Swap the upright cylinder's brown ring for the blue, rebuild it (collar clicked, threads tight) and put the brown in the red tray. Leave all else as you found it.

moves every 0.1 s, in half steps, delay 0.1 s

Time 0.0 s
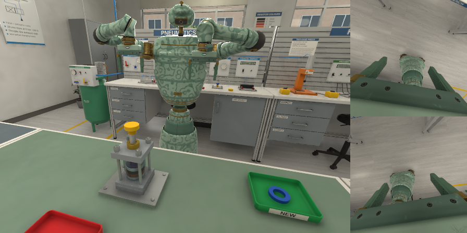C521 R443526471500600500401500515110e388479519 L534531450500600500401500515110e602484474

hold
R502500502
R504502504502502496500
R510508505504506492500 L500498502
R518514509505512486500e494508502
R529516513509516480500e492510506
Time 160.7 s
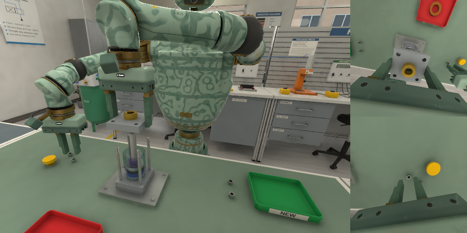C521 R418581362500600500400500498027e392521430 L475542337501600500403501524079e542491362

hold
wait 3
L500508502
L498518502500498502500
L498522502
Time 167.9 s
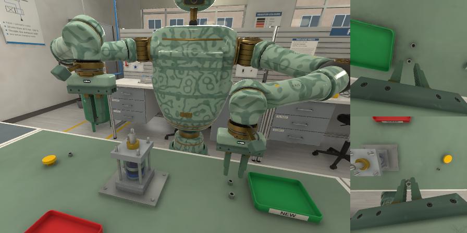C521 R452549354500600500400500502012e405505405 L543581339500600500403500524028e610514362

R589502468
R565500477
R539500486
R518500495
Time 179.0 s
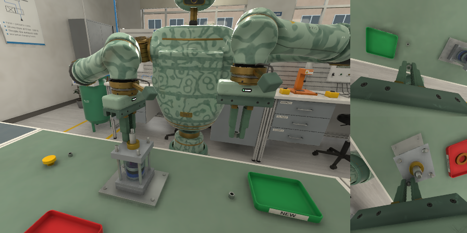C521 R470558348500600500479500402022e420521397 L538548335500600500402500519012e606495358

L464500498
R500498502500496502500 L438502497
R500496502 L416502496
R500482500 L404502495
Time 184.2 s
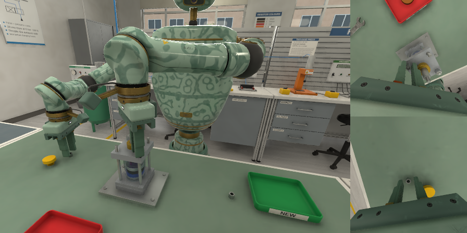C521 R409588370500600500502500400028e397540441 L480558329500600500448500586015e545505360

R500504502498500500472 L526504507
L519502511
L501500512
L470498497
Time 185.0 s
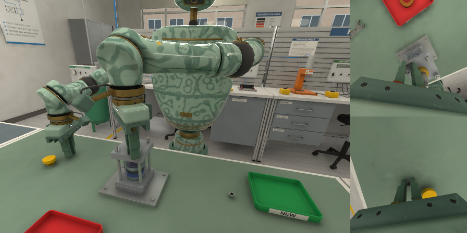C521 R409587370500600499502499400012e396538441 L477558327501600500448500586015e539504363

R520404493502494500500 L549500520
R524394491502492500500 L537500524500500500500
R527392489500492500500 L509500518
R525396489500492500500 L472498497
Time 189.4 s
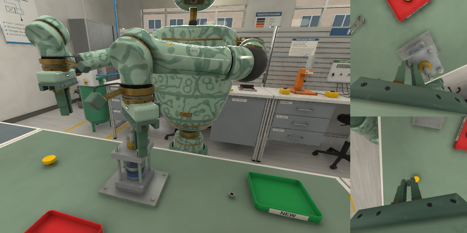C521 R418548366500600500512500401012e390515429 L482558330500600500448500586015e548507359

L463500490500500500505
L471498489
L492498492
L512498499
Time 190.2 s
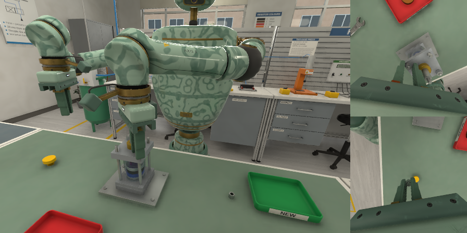C521 R418548366500600500512500401012e390515429 L480558329500600500448500586020e545507361

L500498502500500500479
hold
hold
hold
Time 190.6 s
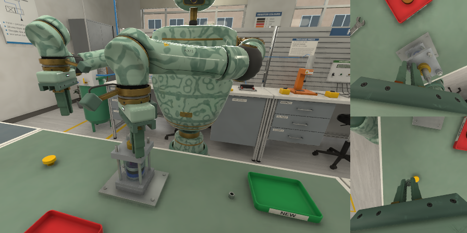C521 R418548366500600500512500401012e390515429 L480558329500600500448500586012e545506361

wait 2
L500498500500546500500
L500498500500592500500e498506500
L500498500500610500500
L500498500500612500500
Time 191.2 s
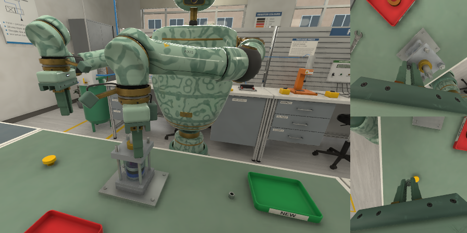C521 R418548366500600500512500401012e390515429 L480558329500600500489500599012e545508361

L500498500500612500500
L500498500500612500500
L500498500498614500500
L500498498498606500500
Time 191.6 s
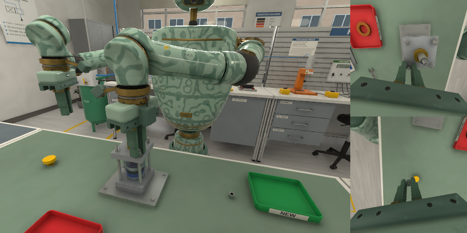C521 R418548366500600500512500401012e390515429 L480558329500600501566499575014e544511362

L500498498498566500500
L500498498500524500500
hold
hold
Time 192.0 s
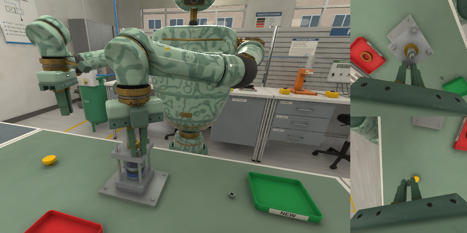C521 R418548366500600500512500401012e390515429 L480558329500600501591499542013e543512362

L498498500498498502510
R502500500 L498498500498498502508
R514500491 L498498500500498500500
R529500481 L500496500
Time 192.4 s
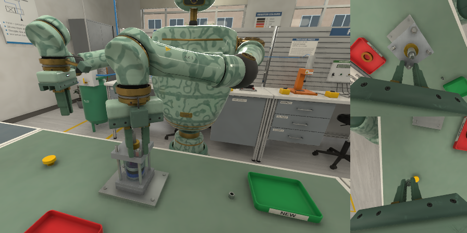C521 R418548366500600500512500401012e391515428 L480558329500600500590500543021e543512362

R552500465 L502484500
R572502452e531492440 L504468500
R579502446 L514454499
R581502444 L528452501500500500507
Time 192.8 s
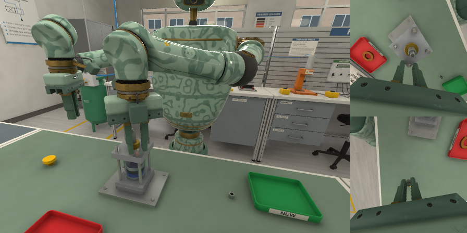C521 R431548358500600500512501401012e398514416 L481553329500600500590500543021e544508361

R583502444 L552480499500502500500
R583502444 L572516498500504500500
R583502444 L584542498
R583502446 L588550498502502500500
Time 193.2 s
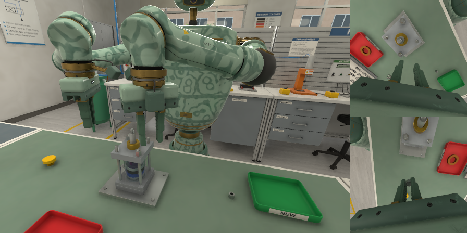C521 R449549346500600501512501401012e411513401 L493552328500600499591501541028e560512356

R576502448e572506448 L588552498502504500500
R566502457e566508459 L588552500
R547502470 L588554500500504500500
R529500481 L588554498
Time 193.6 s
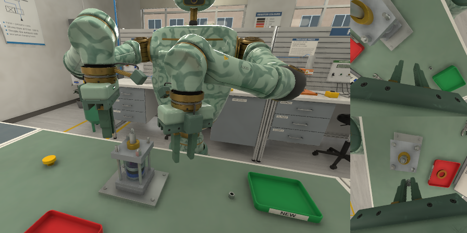C521 R464550336500600501512501401012e425514392 L512563328499600500592501539028e579522357

R514500491498500500500 L588552498500504498500
L586550498
L580548498502502500500
L568542499502502500500
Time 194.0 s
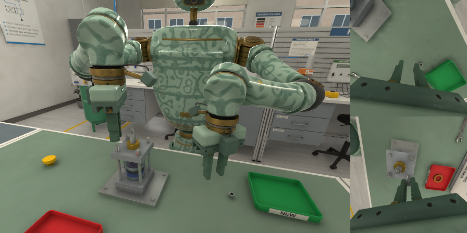C521 R467550334500600500512500401012e427514391 L531575328500600500593500537028e596529362

L550530500500502500500
L532516500
L514506499
hold
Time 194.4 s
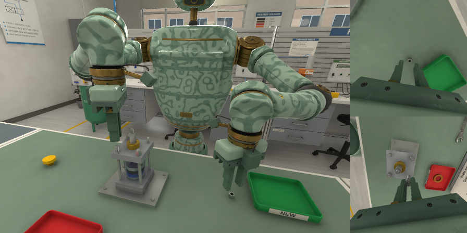C521 R467550334500600500512500401012e427514391 L541580328499600500593501536028e602532365

L500500502
hold
R500498502
hold
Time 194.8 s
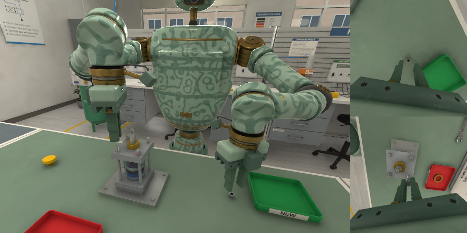C521 R467550334500600500512500401012e427514391 L541581328500600500593500536028e602532365

hold
R502512500
R502526500
R502528502
R500518502
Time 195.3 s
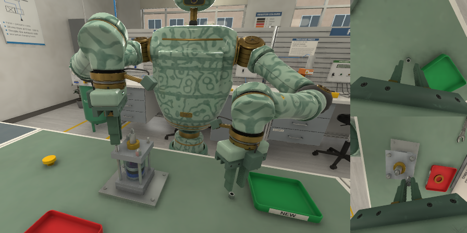C521 R467554334500600500512500401012e427517391 L541581328500600500593500536028e602532365

R500508502
R500506502
hold
hold
R500504500
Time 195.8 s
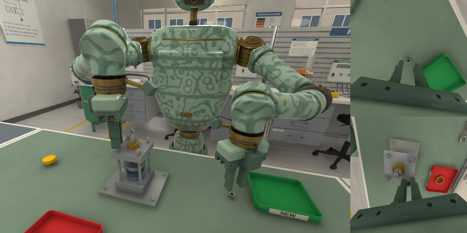C521 R467555334500600499512500401012e427517392 L541581328500600500593500536028e602532365

R500500498
hold
R502500500
R502500504
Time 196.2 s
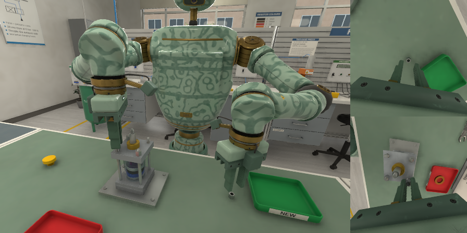C521 R467555333500600500512500401012e427517391 L541581328500600500593500536028e602532365

R502500506
hold
R498502504
R496502502
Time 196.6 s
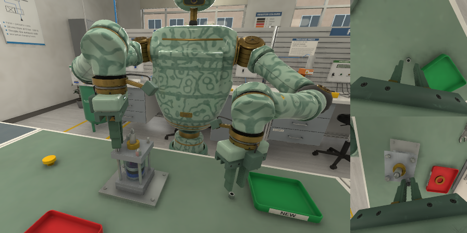C521 R467555334500600500512500401012e427517392 L541581328500600500593500536028e602532365

hold
R496502498
hold
R498502498
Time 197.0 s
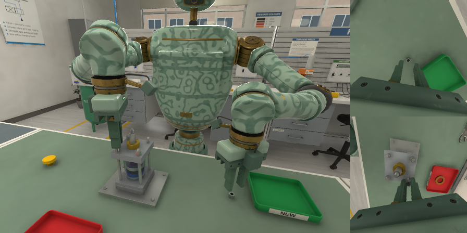C521 R467555334500600500512500401012e427517392 L541581328500600500593500536028e602532365

R502500498
R502500500
R502500502
hold
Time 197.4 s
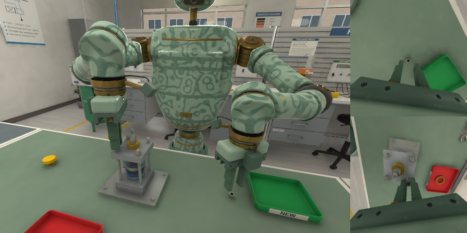C521 R467555334500600500512500401012e427518392 L540581328500600500593500536028e602532365

R502500502
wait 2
R502508502
R502514502500508500500
R502512502500546500500
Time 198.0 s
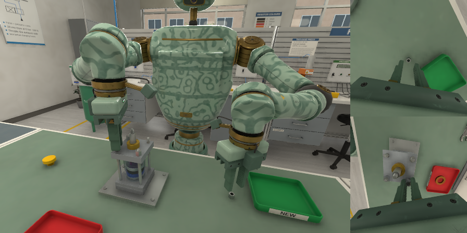C521 R467557334500600500510500401012e427518392 L540581328500600500593500536028e602532365

R502504500498588498500e494488500
R502502502498608498500
R502502502498604498500
R502502502500566500500
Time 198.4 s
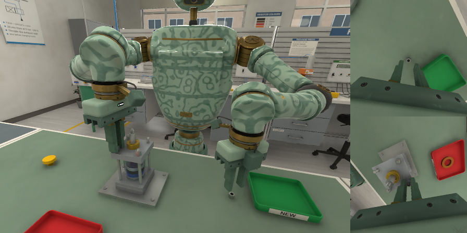C521 R467557334500600500443500418012e425514392 L541581328500600500593500536028e602532365

R502502502500526500500
hold
hold
R502502502500500500510 L500520502500498500500
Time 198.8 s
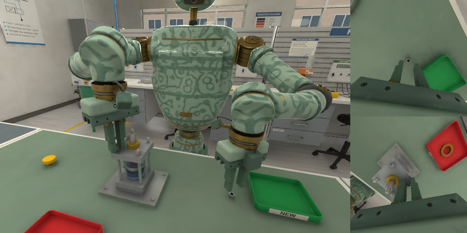C521 R467557334500600500434500425012e425513392 L541581328500600500593500536028e602532365

R502502502500500500503 L500540504500496500500
L500542504
R498498504 L498530502
R491500514 L498516502
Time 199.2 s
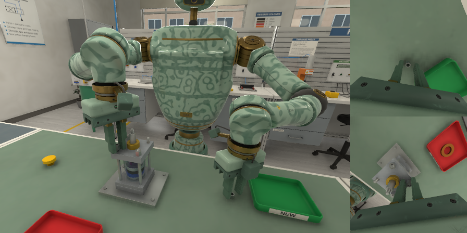C521 R467558334500600500434500425015e425514392 L540589328500600500593500538028e601536367

R485502523 L502504502500498500472
R485502515 L502498502
R492500498 L500498502
R513498475
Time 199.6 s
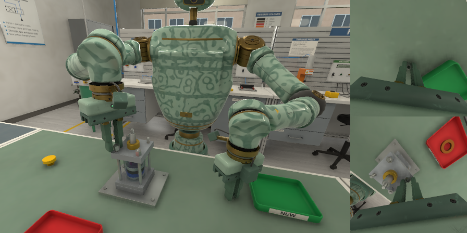C521 R464558336500600500434500425015e422514394 L540589328500600500592500538012e601536367

R534500464 L500496500
R531500474 L500480500
R516498499 L500460500
R487498527 L498430508500496498500
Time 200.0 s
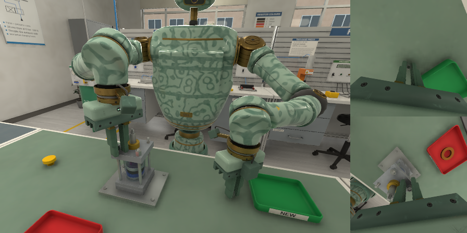C521 R470558332500600500434500424015e428513390 L540585328500600500592500539012e602534366

R464498540e453512526 L497404516500492498500
R465498530 L495392520500490500500
R484498505 L495390524500488500500
R513498475 L497396520502486500500
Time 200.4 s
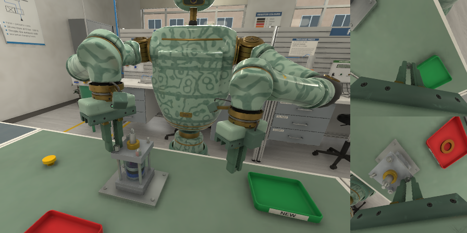C521 R464558336500600499434499424015e422515394 L539563332500600499589501545012e604521361

R536500462 L499408518502486500500
R535500474 L499432512502490498500
R516500499 L496458506502488500500
R487500527 L496478504502452500500
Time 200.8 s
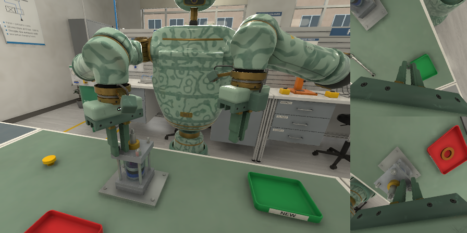C521 R470558332500600500434500424015e428514390 L539549334500600500585500553012e604509358

R464498540 L500492504500412500500e504474498
R465498530 L500496504500394500500e506474500
R484498505 L500496504500398500500
R513498475 L502498502500436500500
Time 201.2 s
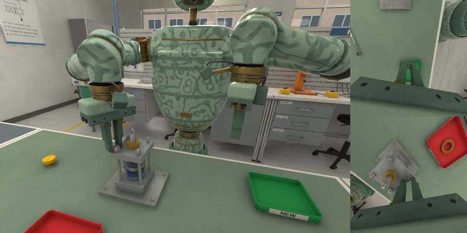C521 R464558336500600499434499424015e422515394 L538547335500600500530500596012e605502358

R536500462 L502502500500476500500
R533500474
R516498499
R487498527
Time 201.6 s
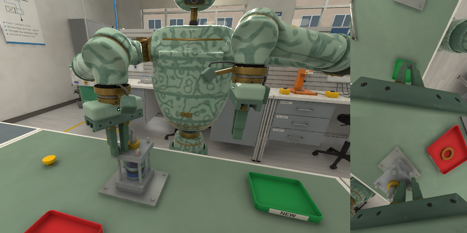C521 R470558332500600500434500425015e428514390 L539548334500600500519500598012e606501358

R466498540
R467500528
R484498503
R513498475
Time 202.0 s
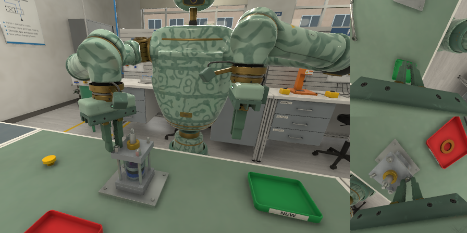C521 R464558336500600499434500425016e422514394 L538547335500600500519500598012e606501358

R536500462
R533500474
R516498499
R489498527
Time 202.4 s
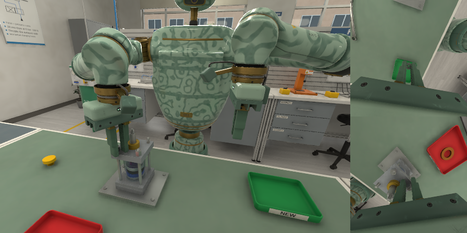C521 R470558332500600500434500424015e428514390 L539548334500600500519500598012e606502358

R466498538e455512526
R467500530
R484498505
R511498479
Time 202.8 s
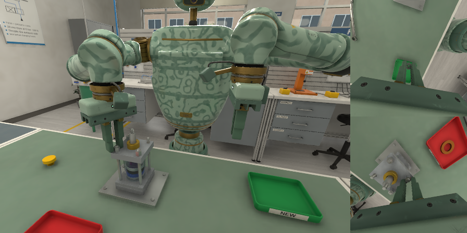C521 R464558336500600499434499424015e422515394 L538547335500600500519500598012e606502358

R532498464
R531498474
R518500497 L500500498
R491500522
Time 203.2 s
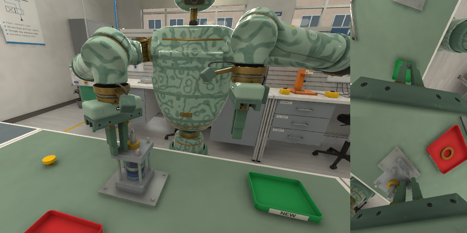C521 R470558332500600500434500425015e428514390 L539548335500600500519500598012e606502358

R472498535
R463498528
R465498518
R499494512498500500500 B500500500
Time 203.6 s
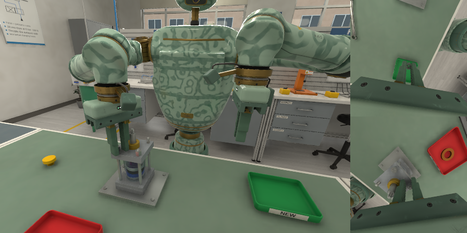C521 R469558332502600498436500423016e424515392 L540548334500600501519500598012e606501358

R495494510
R495494510502502500500
hold
hold
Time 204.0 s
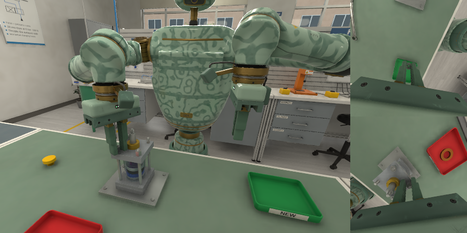C521 R468558333503600496436499423016e424516393 L539548334500600500519500598012e606501358

R502498506504500500503 L498498506
L498498506
hold
L498498504
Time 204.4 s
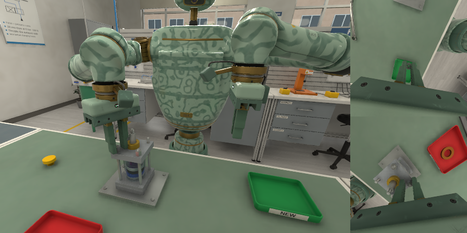C521 R468558333503600497436500423019e424515392 L539547335500600500519500598012e606501358

R502498502502502500500
R502500504
R496500506504502504500
R493502510506502506500
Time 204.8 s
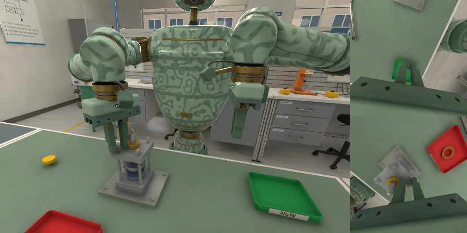C521 R468558333501600499435500424019e425514392 L539547335500600500519500598012e606501358

R494500508
R496500506502500502500
hold
R500498502
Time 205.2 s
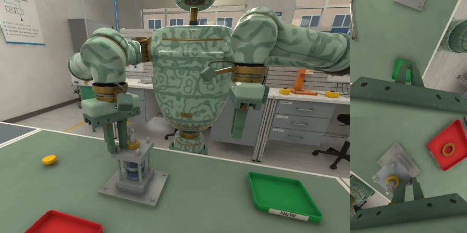C521 R467558334499600501435500424019e425514391 L539547335500600500519500598012e606501358

hold
hold
R502500500
R502500498498500498481
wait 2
